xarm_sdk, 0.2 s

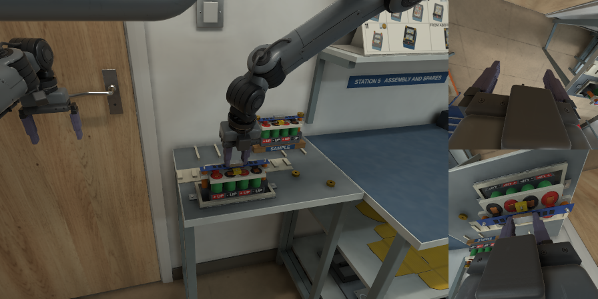R 271 -307 114, 26 -2 -97, 7 100 0, 39. L 419 146 174, 0 0 -100, 0 -100 0, 94. Base. Camera -325 -77 507, 83 -27 -49, -30 -95 2
right.set_servo_cartesian([271.0, -307.4, 114.1, -179.9, 15.2, 175.9])
right.set_gripper_position(352)
left.set_servo_cartesian([418.6, 145.9, 173.7, -180.0, 0.0, 0.0])
left.set_gripper_position(850)
base.move(0.0, 0.0, 0.0)

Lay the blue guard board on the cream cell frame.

right.set_servo_cartesian([271.0, -307.4, 113.1, -179.9, 15.1, 175.9])
right.set_gripper_position(487)
left.set_servo_cartesian([418.5, 146.0, 173.7, -180.0, 0.0, 0.0])
base.move(-0.2, -0.2, 0.0)
